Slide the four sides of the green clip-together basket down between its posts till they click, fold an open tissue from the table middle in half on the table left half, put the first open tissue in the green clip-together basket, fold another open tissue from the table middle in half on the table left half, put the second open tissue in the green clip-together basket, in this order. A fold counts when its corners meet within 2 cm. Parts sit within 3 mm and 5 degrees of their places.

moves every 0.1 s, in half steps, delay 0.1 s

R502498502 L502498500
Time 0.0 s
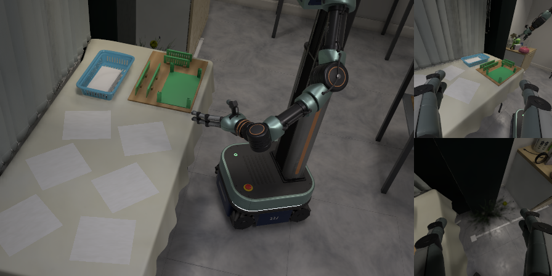C542 R496760800442574534551500586126t500425646i512574647m488574647e569657815 L531755565442523578580499560126t500575645i512426647m488426647e622713568

B501503499
B504510498
B509519495
B513529493
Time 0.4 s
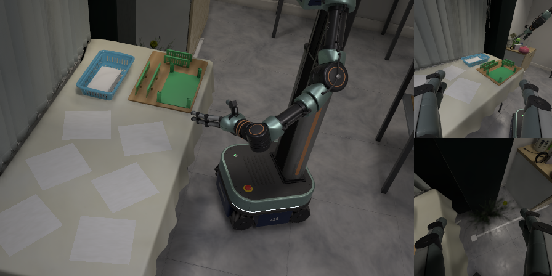C542 R496760800442574534551500586126t500425646i512574647m488574647e569656813 L531754564442524578580499560126t500575645i512426647m488426647e622713566

B517539491
B520546489
B524553487
L502500498 B525557486
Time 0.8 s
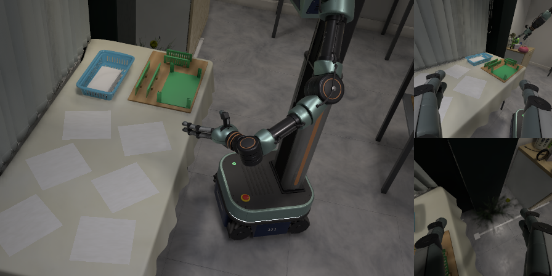C542 R496760784443574536554500584126t500425646i512574647m488574647e569656798 L523755547445523580582499557126t500575645i512426647m488426647e615713550

R502498500 B526560486
B528563485
B528563485
B527561485
